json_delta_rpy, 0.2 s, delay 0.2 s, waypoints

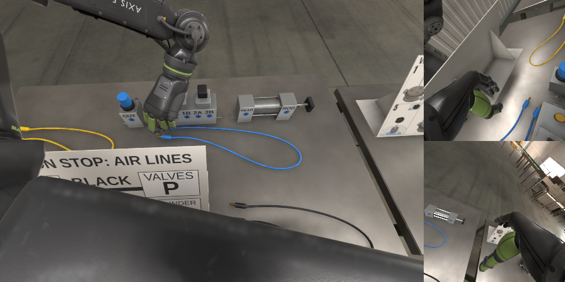R 365 -331 485, 0 0 -100, 100 0 0, 96, tips 15 -12 123, 21 106 124, 4 106 125, -13 107 122, -28 104 102. L 328 190 160, 2 7 -100, 94 -35 0, 27, tips 15 -26 125, 24 -67 125, 6 -68 125, -10 -40 66, -21 -39 60. Base. Head 12 62. Camera 86 12 564, 46 10 -88, 21 -98 0

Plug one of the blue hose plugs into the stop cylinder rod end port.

{"right": {"position": {"x": -0.4, "y": 0.2, "z": 0.4}, "rotation": {"roll": -0.1, "pitch": 0.0, "yaw": 0.0}}, "left": {"position": {"x": 3.8, "y": 31.6, "z": -65.0}, "rotation": {"roll": 0.9, "pitch": -0.6, "yaw": 23.5}, "thumb": {"thumb_x": 0.0, "thumb_y": -0.2, "thumb_z": -0.3}, "index": {"index_x": 0.1, "index_y": 0.6, "index_z": -0.3}, "middle": {"middle_x": 0.0, "middle_y": 0.7, "middle_z": -0.2}, "ring": {"ring_x": -0.1, "ring_y": 0.6, "ring_z": -0.1}, "little": {"little_x": -0.6, "little_y": 0.0, "little_z": 0.0}}, "base": {"forward": 0.4, "left": -0.3, "turn_left": 0.0}, "head": {"pan": -0.3, "tilt": -0.2}}
